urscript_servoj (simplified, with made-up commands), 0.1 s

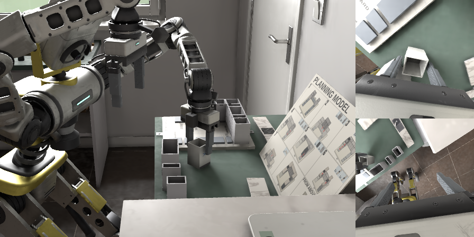R joints 163 35 -132 82 -38 108 -146, 368 -238 329, 0 0 -100, 0 -100 0, 110. L joints 122 20 -118 94 -60 74 125, 446 71 59, 0 0 -100, 89 -46 0, 64. Torso joints 221. Base. Camera 738 -1050 648, -28 87 -40, 95 30 0
right: servoj([2.8387, 0.6027, -2.2964, 1.4326, -0.6598, 1.8889, -2.5464])
right: rq_move(0)
left: servoj([2.1286, 0.3524, -2.0682, 1.6368, -1.0538, 1.2917, 2.1736])
left: rq_move(107)
set_torso([0.221])
set_base([0.000, 0.000, 0.0000])

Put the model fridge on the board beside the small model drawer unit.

left: servoj([2.1256, 0.3574, -2.0659, 1.6353, -1.0500, 1.2904, 2.1682])
left: rq_move(153)
set_base([0.000, 0.000, -0.0001])
